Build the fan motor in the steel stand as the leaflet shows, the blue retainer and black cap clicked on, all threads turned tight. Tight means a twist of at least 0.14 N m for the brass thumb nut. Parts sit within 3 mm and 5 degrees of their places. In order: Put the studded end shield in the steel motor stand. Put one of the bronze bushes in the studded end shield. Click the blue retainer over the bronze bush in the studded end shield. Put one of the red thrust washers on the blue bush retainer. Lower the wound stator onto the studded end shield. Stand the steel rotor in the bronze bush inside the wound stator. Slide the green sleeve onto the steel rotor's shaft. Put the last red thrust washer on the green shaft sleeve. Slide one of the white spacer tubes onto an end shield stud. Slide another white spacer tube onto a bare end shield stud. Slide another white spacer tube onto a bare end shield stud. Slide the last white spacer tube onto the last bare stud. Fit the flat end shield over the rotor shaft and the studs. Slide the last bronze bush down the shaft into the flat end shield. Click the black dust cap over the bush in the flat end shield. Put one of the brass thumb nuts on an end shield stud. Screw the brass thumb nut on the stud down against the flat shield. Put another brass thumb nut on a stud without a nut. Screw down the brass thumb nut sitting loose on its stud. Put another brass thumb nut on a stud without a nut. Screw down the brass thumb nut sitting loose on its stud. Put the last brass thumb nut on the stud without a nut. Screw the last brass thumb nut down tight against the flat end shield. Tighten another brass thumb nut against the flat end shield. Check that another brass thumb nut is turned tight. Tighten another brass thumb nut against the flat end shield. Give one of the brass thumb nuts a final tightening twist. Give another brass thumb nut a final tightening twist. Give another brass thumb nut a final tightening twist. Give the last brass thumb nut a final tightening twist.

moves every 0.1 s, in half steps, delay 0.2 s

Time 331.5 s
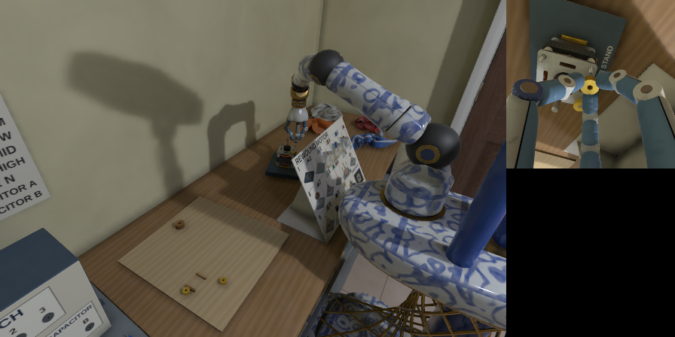C532 R548636530500600500585500447014t500484645i513507646m487507646e553543454

R500512500
R500510500t500508497m509493495
R500510498
R500510498
R500510500
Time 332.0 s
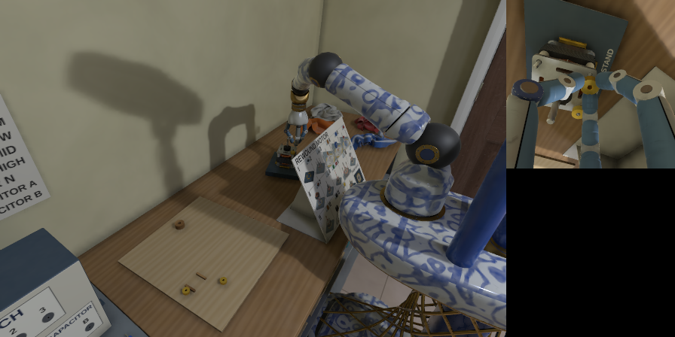C532 R548639530500600500585500447014t500484646i513507646m487507646e552545455

R500510500
R500508500
R500506500
hold
R500500500
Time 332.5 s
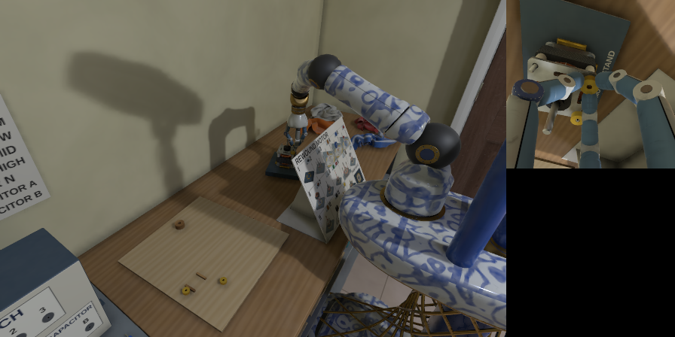C532 R548642530500600500585500447014t500484646i513507646m487506646e552547455

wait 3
Rt500505498i496497498m504497498
Rt500499500i499500500m501500500
Ri501500500m499500500
Rt500498500i501501500m499501500
Rt500498500i502501500m498501500
hold
hold
Ri501501500m498501500
Ri501501500m498502500
Ri501501500
Ri501501500
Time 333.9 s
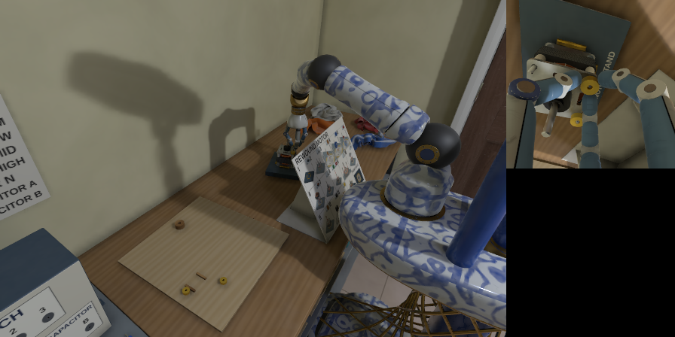C532 R548643530500600500585500447022t500481646i516509647m483509647e552547455

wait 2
R500492500
R500484500498500501500
R501482502492500515500
R503486505486500523500
R503490505489500518500
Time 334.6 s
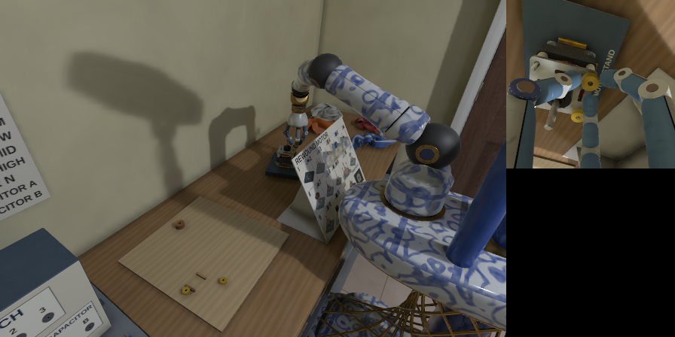C532 R548640530498600499585501448023t500480646i517510647m482510647e552546455

hold
hold
hold
Rt500502500i498499500m503499500
Rt500505500i496498500m504498500
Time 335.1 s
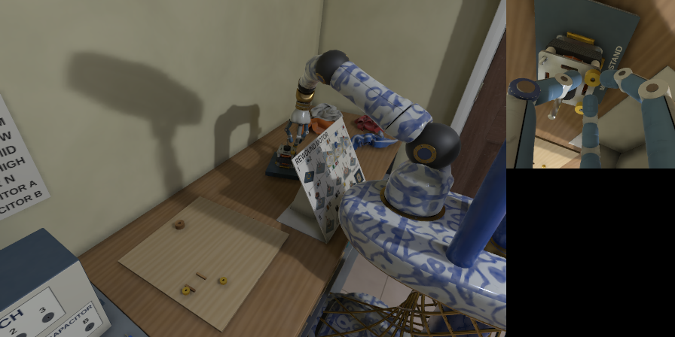C532 R548639530488599493585507447023t500480646i517510647m482510647e558544460

Rm504498500
Rt500505500i496497500m505497500
Rt500505500i496497500m505497500
Rt500505500i496497500m505497500
Rt500505500i495498500m505497500
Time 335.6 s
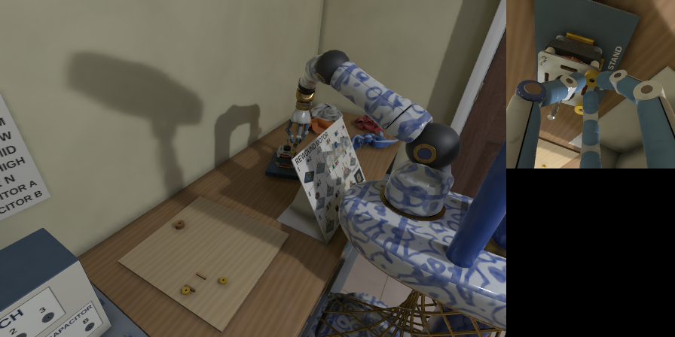C532 R548639530488599493585507447012t500486646i513507647m487507647e558544460

Rt500505500i495498500m505497500
Rt500505500i495497500m505497500
Rt500504500i495497500
Rt500504498i494496497m506496497
Rt500506497i493496496m508495496
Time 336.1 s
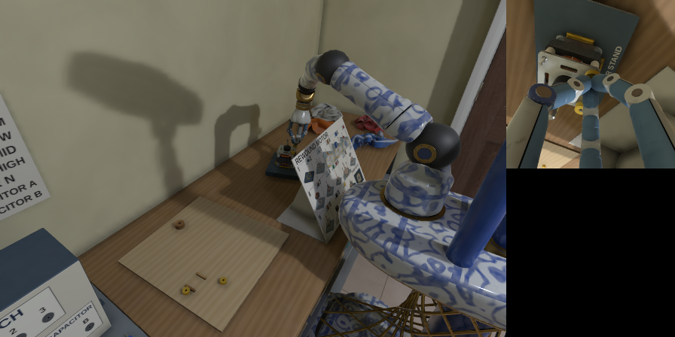C532 R548639530488599493585507447001t500493647i508505647m493504648e558544460

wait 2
R500500500502494500500
R500500500505456503500
R500500500509414506500
R502500500513396507500
R500498500513394507500e512490503
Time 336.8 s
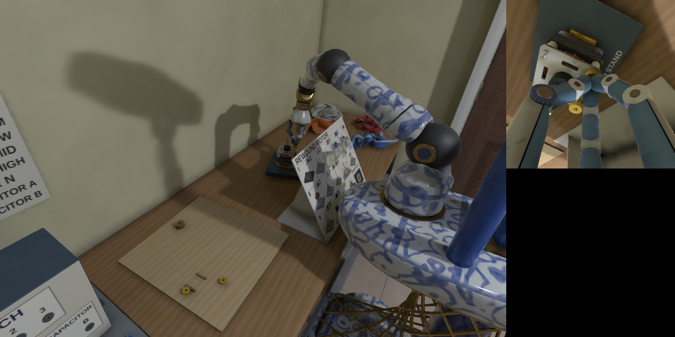C532 R548639530488599493595510469000t500493647i506504648m494504648e559544460

R500498500513396505500t500505498m507496496
R500502500513396507500
R502500500513394507500m507497496
R500498500513394507500t500505497
R500498500513394507500
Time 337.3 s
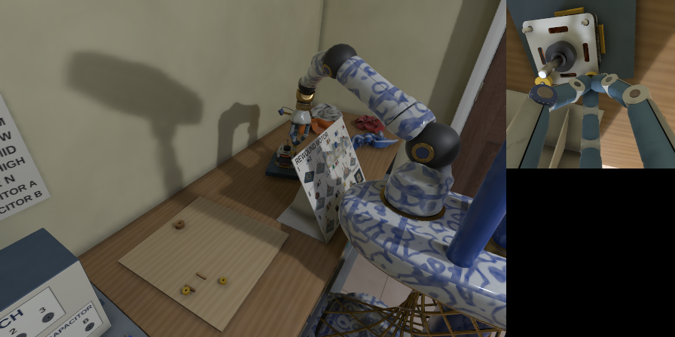C532 R548639531488599493575514565000t500493647i507504648m494504648e564541462

R500500500513392507500
R500500500513394505500m506497496
R500500500513394505500
R500498500511396507500t500504498
R500498500511394507500
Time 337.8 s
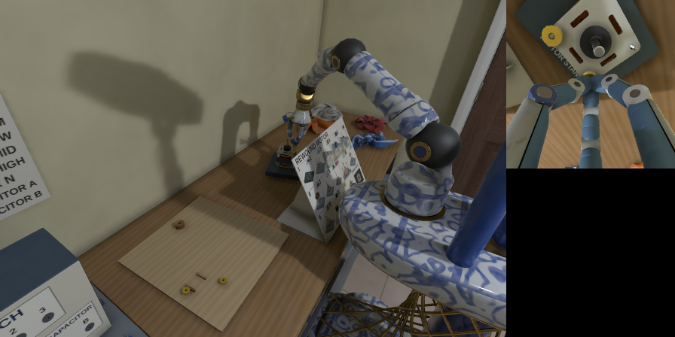C532 R548639531488599494481504598000t500493647i506504648m494504648e570538464

R500500500513396507500
R500500500513396507500e517496504
R500500500513394505500
R500500500513394505500
R502498500513394507500i495497497
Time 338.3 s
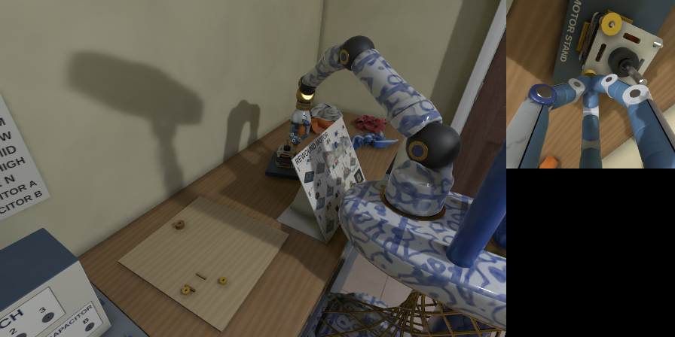C532 R548639531488599494407491535000t500493647i506504648m494504647e576536467

R500498500511396507500
R500500500513394505500
R500500500513394507500
R500500500513396507500
R500500500513394507500m506497497
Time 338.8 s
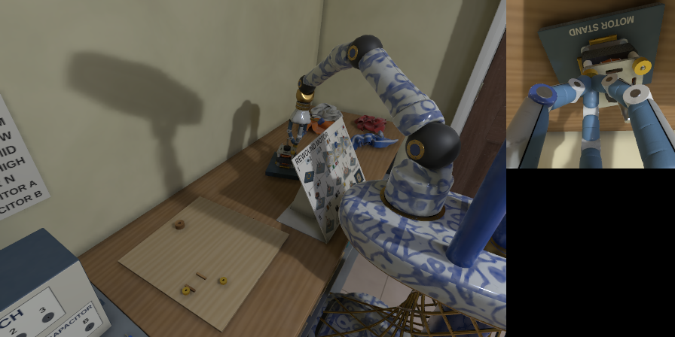C532 R548639531488599494417486446000t500493647i507504647m494504647e583536470

R500500498513394507500
R500502500511404505500
R500510500507438504500
R500518500501488502500
R500518500495546497500t500503498
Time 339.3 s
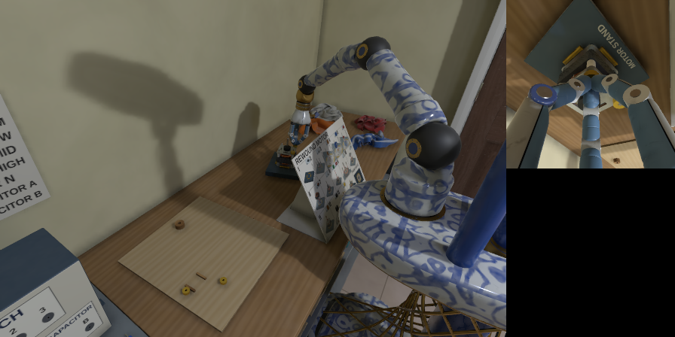C532 R548639531488599493507494400000t500493647i506504647m494504648e591537472

R498516500489592493500t500506497i492495496m509495495
R498516500485612492500
R499516498485616494500i492495496e465502490
R499516498485616494500m509494495
R497516497485616492500
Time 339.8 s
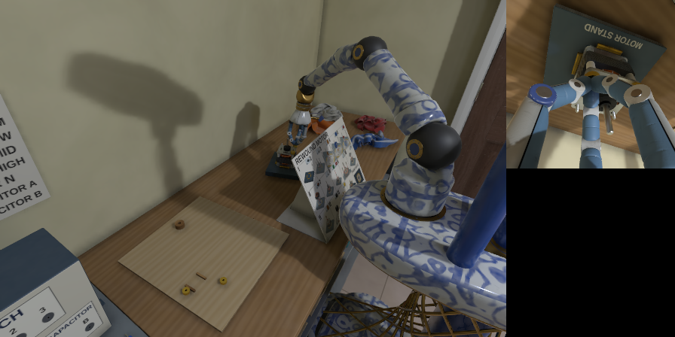C532 R548640531488599494446488417000t500494646i506504647m494504647e587537472

R497516497483616492500t500506498m509494495
R497516497485616494500
R497516497485616494500t500507497i491494495m509494495
R497516495483614494500
R497516495483616492500
